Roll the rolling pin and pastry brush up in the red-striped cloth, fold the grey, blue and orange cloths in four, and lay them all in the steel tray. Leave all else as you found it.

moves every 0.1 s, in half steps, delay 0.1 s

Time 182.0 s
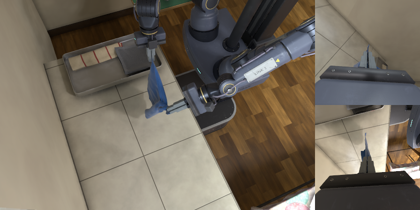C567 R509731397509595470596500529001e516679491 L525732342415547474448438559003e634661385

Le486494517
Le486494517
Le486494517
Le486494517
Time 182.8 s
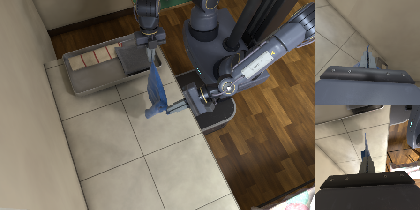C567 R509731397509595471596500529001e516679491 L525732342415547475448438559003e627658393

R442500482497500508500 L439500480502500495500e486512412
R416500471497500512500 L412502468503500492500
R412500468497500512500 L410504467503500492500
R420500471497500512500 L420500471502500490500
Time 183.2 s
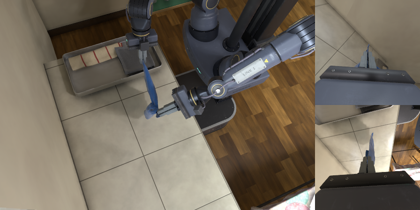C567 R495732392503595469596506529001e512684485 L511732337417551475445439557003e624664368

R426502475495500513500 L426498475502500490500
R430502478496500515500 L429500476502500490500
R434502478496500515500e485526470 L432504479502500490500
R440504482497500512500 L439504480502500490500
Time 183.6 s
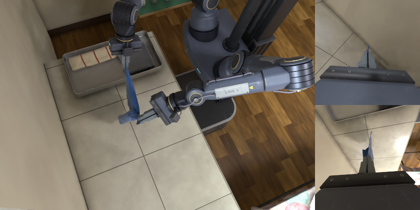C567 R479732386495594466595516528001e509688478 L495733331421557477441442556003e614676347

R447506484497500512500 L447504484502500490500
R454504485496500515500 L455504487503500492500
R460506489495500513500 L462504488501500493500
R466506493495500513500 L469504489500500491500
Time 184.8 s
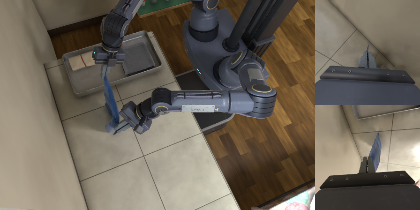C567 R462743380475588460589537527001e506693476 L478743325436575481429453552003e594691336

R540538513501500497500 L540538513504500485500
R562534521e503488527 L563534521505500482500e527494497
R579536527500500496500 L579534527505500482500e537488499
R582540528500500496500 L584540527504500483500
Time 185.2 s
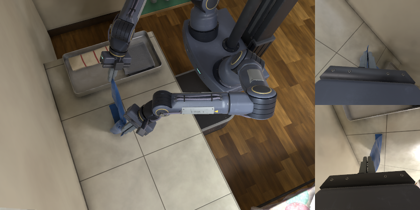C567 R472752383476589461589536527001e507689482 L488752328446582484424460551003e599689336

R576544524 L576544524504500485500
R570550522 L570550522506500484500
R570554522 L569554523504500485500
R566554522 L566554522504500485500
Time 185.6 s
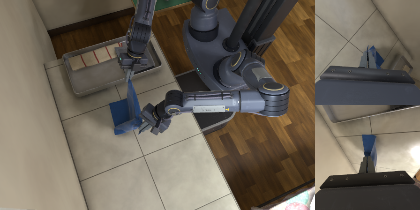C567 R488762388477589461590535527001e511685485 L504762333455589487420467549003e606686337

R563554521 L563554521504500485500
R561554520e507496486 L561554520504500485500
R558554518501500502500e507496482 L558554518503500486500
R554552518499500503500 L554550518503500488500
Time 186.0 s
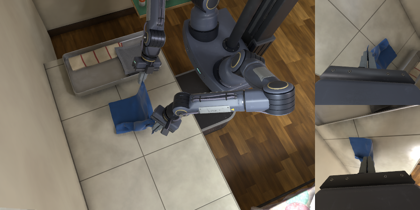C567 R502774392477589461590535527001e513683482 L518775337465593490416474548003e609685338

R551550517499500503500 L551550517503500488495e506512489
R551550517499500503500 L551552517503500488500
R550552515499500503500 L550550515503500488500
R551554517500500504500 L551552517503500488500
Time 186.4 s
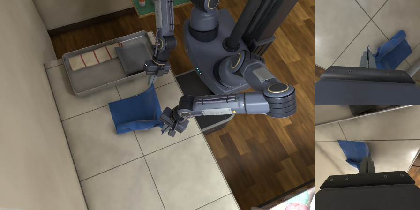C567 R514788396475588460589537527001e516682475 L531788341475597493414482548002e610687336

R549552518500500504500e491524460 L551552517503500488500
R549552518498500505500 L551552517505500487500
R548552516 L548552516504500485500
R538540512499500503500 L538540512502500488500
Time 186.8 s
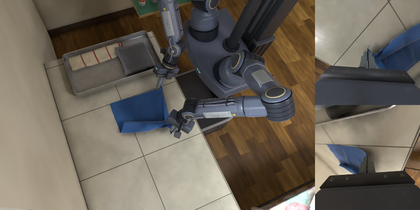C567 R525799399472587460588540527001e513689466 L541800344485599496413489547002e609691333

R520518507 L518518507
R506502504
L502496504
hold
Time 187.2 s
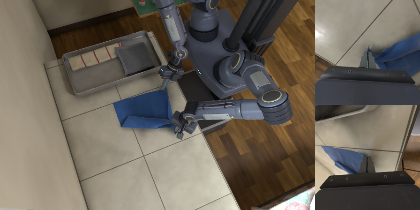C567 R527802400472587460587540527001e512691463 L544802345487599496412490547002e608692333

L501498502
hold
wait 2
L500498500500500500528
hold
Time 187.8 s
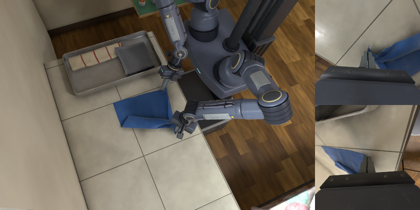C567 R527802400472587460588540527001e512691463 L544802345487599496412490547002e608692333

hold
hold
hold
hold
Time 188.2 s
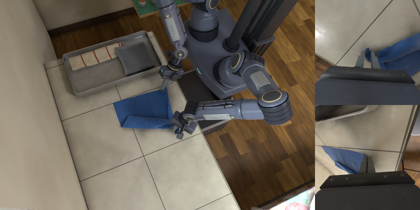C567 R527802400472587460588540527001e512691463 L544802345487599496412490547030e608692333

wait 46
L502496504
L502494504
L503488501
L508478499
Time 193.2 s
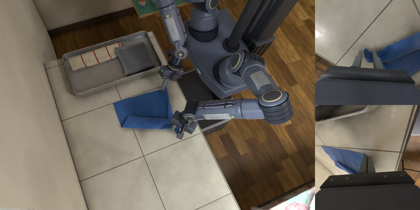C567 R527802400472587460588540527001e512691463 L544801345487599496412490547030e609691333

L513468499
L513460499
L509458500502494499504
L501460502502482495500
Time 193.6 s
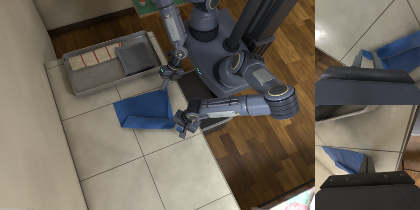C567 R527802400472587460588540527001e512691463 L546794344487599496412490547030e613685338

L490462502503472492500e493492505
L479464502505470491500e485500500
L468464503506470493500
L460464504505468491500
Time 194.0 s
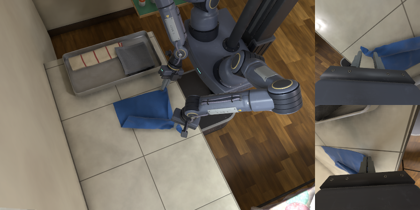C567 R527802400472587460588540527001e512691463 L543786344493600497404494528034e611684339

R501498502498500501500 L452464505505468491500
L444466507503470492500
L452474505502478495500
L478486505501490497500
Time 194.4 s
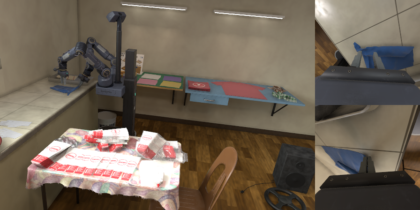C521 R306701861455587478589541480001e325590924 L283678812499600500416499554034e341585771

hold
hold
hold
R497486500501500498500 L504494491506490499500
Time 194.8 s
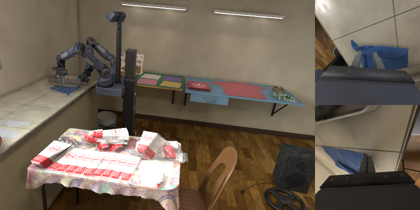C521 R306701861455587478589541480001e325590924 L282677812500600500415500552034e340585771

R494474501502502497500 L510488480511480496500
R493466500 L514484478514476495500
R490464500503500500500 L514486481514476495500
R487462500504500498500 L513486482512478497500
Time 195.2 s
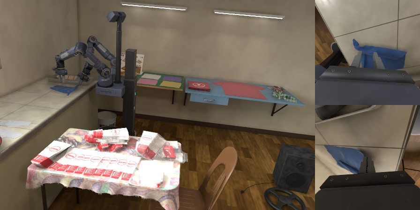C521 R305696861457588480590540479001e330585925 L284675809502600508408499539034e346584769

R487458500502502497500 L512486484512478497500
R487456500502502497500 L514488488512476494500
R484456501502502497500 L513490492514476495500
R480452500504502495500 L511490496517478498500
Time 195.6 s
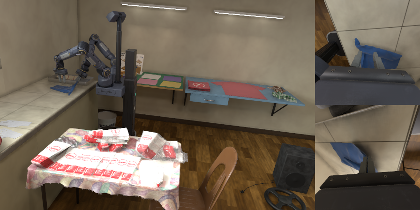C521 R302687861459589483590538480001e335579927 L287673805503598518403499522034e351582767

R481452498503502492500 L511490498518482499500
R478446499504502491500 L511490498522482501500e526506479
R477444498503502490500 L510490500522482501500
R475438496503502490500 L510490500523482500500
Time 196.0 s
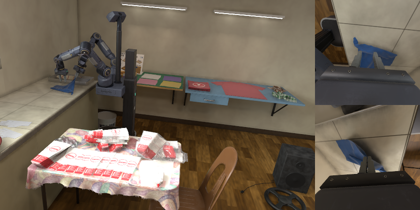C521 R296674860465593486592532479001e337578931 L289671804499594535400497506034e357582763

R472438497504502491500 L509488502523482500500
R471434496504502491500 L510490500522480501500
R471434496504502491500 L512490501522480501500
R472432497504502491500 L510492503522482501500
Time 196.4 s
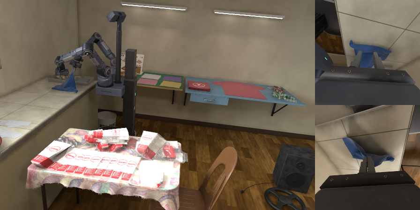C521 R290662859471595489594526478001e337578932 L290669804494588548400497492034e364583761

R474434495504502491500 L508492503522482501500
R475434494503504490500e486512485 L508492503522482501500
R478434493504504491500 L509492504522482501511
R481436496 L508494506520484503500
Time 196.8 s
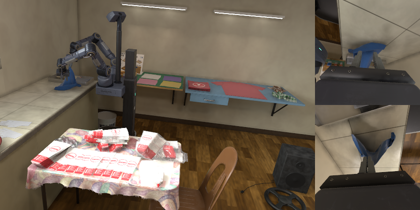C521 R284648858479597492595519477001e335579929 L292668804486579560402498478034e369585758

R481434496502502501500 L508494506521484506500
R481434496500504503500 L508494506520484507500
R480434493500504503500 L508494509518486509500
R480432493500504503500 L507494510518486509500
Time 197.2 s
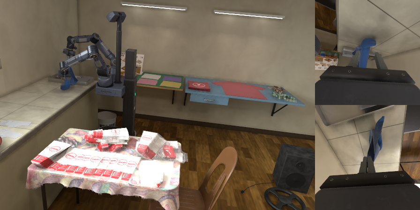C521 R279633856479598494595519475001e336578924 L293667806475568569406499466045e376588754

R485434494502502504500 L507494510518484509500
R485432494501502506500 L508492513520484507500
R486432492501504506500 L508492513520484507500
R486434492 L506494512517486508500
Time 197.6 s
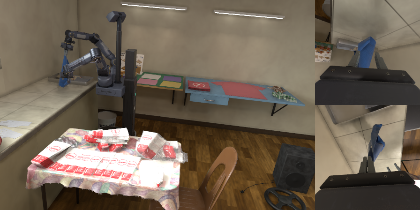C521 R275619854476597495594522474001e337578917 L294665808462556574410499455045e383593750

R489436492500502503500 L506494512517486508500
R494460498500502503500 L506496509511492506500
hold
L502498504500500500500
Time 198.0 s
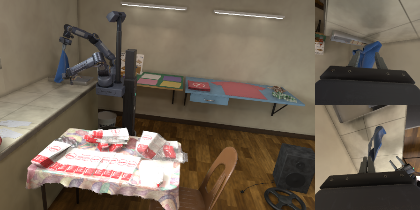C521 R273608852474597496593524472001e337578911 L295665809454547576414499448045e387598747

hold
L502498501
hold
hold
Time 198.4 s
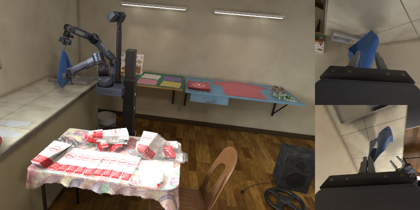C521 R273609853474597496593524472001e337578911 L295665810454547576414500448045e387598747

hold
hold
hold
hold
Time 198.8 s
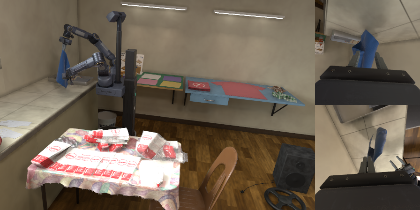C521 R273609853474597496593524472001e337578911 L295665810454547576414500448045e387598747

hold
hold
hold
hold
